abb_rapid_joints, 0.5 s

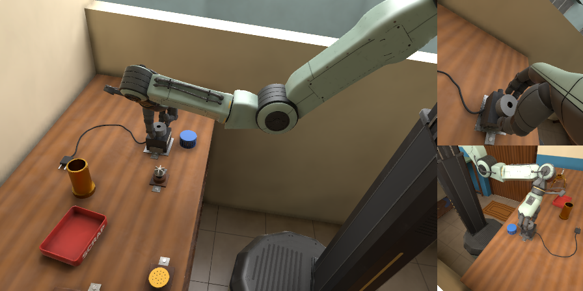R joints -11 31 68 -37 -108 99, 657 -10 84, 0 0 -100, -11 -99 0, 52, tips 20 20 148, 31 92 150, 8 91 150, -13 48 80. Torso joints 742. Camera 332 671 704, 13 -73 -67, -95 -28 11
MoveAbsJ [-11.3,30.6,68.5,-37.0,-107.6,98.7], vmax, fine, tool0;
g_MoveTo 52.3;
Set_thumb [19.7,20.1,148.3];
Set_index [30.8,91.7,149.8];
Set_middle [8.4,91.2,149.9];
Set_ring [-13.4,48.5,79.7];
Set_torso [742.3];

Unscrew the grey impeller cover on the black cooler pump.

MoveAbsJ [-11.3,30.1,69.4,-37.3,-107.1,96.6], vmax, fine, tool0;
g_MoveTo 41.0;
Set_thumb [19.9,22.9,148.3];
Set_index [30.8,82.9,149.8];
Set_middle [8.1,86.7,149.0];
Set_ring [-13.4,48.2,79.0];
